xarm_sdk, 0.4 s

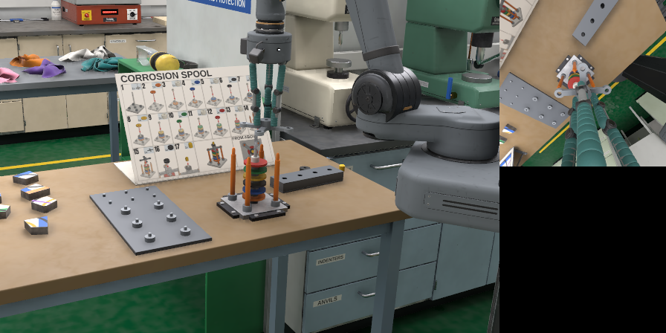R 504 -88 1016, 0 1 -100, -71 -70 0, 29. Camera -2 1298 1401, 34 -88 -32, -93 -37 3
arm.set_servo_cartesian([503.9, -87.9, 1016.3, -179.9, 0.3, -45.3])
arm.set_gripper_position(194)

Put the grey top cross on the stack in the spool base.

arm.set_servo_cartesian([513.5, -74.2, 1015.2, -179.8, 0.3, -44.5])
arm.set_gripper_position(155)
